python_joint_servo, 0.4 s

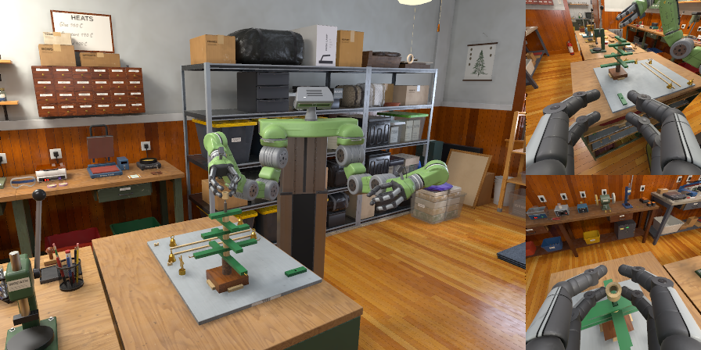R joints 41 26 67 56 85 -125 110, 615 -449 377, 83 13 -54, 15 -99 0, 15, tips 18 -16 147, 18 15 146, -18 17 147, -18 -17 147. L joints 14 41 52 28 133 -145 83, 632 99 321, 2 -92 -39, -100 -3 0, 38, tips 18 27 147, 18 -27 147, -18 -27 147, -18 27 147. Torso joints 656. Base. Camera 1832 -463 749, -96 11 -25, 12 99 0
right.servo_j([0.720, 0.449, 1.166, 0.978, 1.479, -2.181, 1.916])
right.gripper.move(0.015)
right.move_thumb(0.018, -0.016, 0.147)
right.move_index(0.018, 0.015, 0.146)
right.move_middle(-0.018, 0.017, 0.147)
right.move_ring(-0.018, -0.017, 0.147)
left.servo_j([0.240, 0.714, 0.905, 0.481, 2.318, -2.534, 1.445])
left.gripper.move(0.038)
left.move_thumb(0.018, 0.027, 0.147)
left.move_index(0.018, -0.027, 0.147)
left.move_middle(-0.018, -0.027, 0.147)
left.move_ring(-0.018, 0.027, 0.147)
torso.move(0.656)
base.move(0.000, 0.000, 0.000)

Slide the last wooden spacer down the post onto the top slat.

right.servo_j([0.722, 0.428, 1.161, 0.993, 1.472, -2.169, 1.901])
right.move_index(0.018, 0.015, 0.147)
right.move_middle(-0.018, 0.005, 0.143)
right.move_ring(-0.018, -0.005, 0.143)
left.move_thumb(0.018, 0.026, 0.147)
left.move_ring(-0.018, 0.026, 0.147)
